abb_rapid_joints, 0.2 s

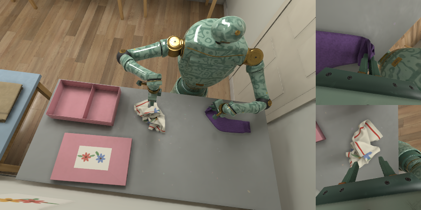R joints 91 71 -61 124 147 -136 14, 415 -328 181, 2 -1 -100, -100 -1 -2, 59. L joints 59 33 -57 119 133 -125 68, 347 82 42, -39 -29 -87, -69 -53 49, 6. Torso joints 235. Base. Camera 888 -282 1112, -43 -1 -90, -13 99 5
T_ROB_R: MoveAbsJ [90.7,70.7,-60.6,124.1,147.4,-136.5,14.2], vmax, fine, tool0;
T_ROB_R: g_MoveTo 59.2;
T_ROB_L: MoveAbsJ [59.3,33.2,-56.9,118.8,132.6,-124.6,68.4], vmax, fine, tool0;
T_ROB_L: g_MoveTo 6.0;
Set_torso [235.2];
Set_base [0.0,0.0,0.0];

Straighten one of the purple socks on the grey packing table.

T_ROB_R: MoveAbsJ [90.7,70.8,-60.6,124.1,147.3,-136.4,14.1], vmax, fine, tool0;
T_ROB_L: MoveAbsJ [53.8,34.2,-50.6,105.7,143.7,-124.2,54.4], vmax, fine, tool0;
T_ROB_L: g_MoveTo 0.0;
Set_base [0.0,-0.1,0.0];
